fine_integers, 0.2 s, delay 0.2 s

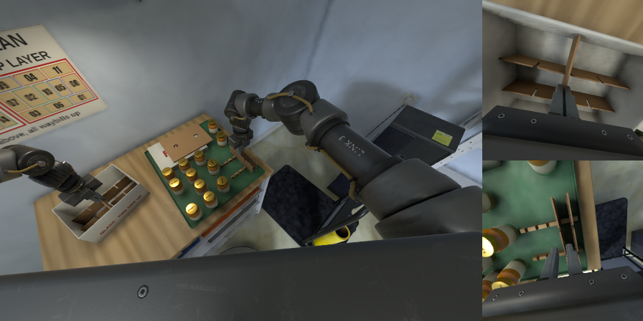R 620 -44 103, 0 0 -100, 58 -82 0, 16. L 425 569 78, -2 -2 -100, 81 -59 0, 2. Base. Head -5 55. Camera 122 -5 731, 57 -5 -82, -8 -100 0
61973,-4447,10263,-29898,-9506,-14,1585,42518,56855,7848,27949,14128,-386,216,0,0,0,-811,9593

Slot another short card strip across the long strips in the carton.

62003,-4424,9635,-29897,-9505,-10,1585,43062,56461,7209,27952,14118,-367,16,11,-1,0,-813,9592
